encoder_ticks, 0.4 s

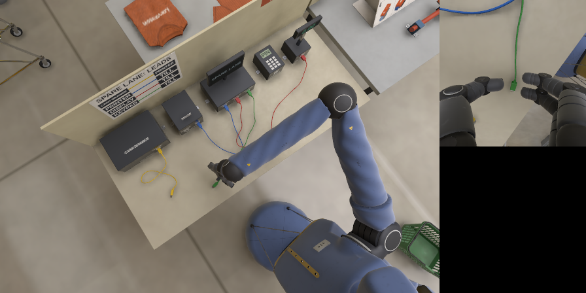R joints 117 18 -115 113 -61 17 -5, 669 40 80, 0 9 -100, -99 -16 -2, 31, tips 0 -27 159, 15 26 160, -15 26 160. Torso joints 571. Base. Camera 633 99 1339, 12 -12 -99, -69 -72 1
3381,2258,740,3330,1357,2242,1987,31,0,-27,159,15,26,160,-15,26,160,571,0,0,2048

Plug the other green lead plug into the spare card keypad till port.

3360,2244,735,3331,1378,2220,1965,31,0,-28,159,15,26,161,-15,26,160,572,0,0,2048
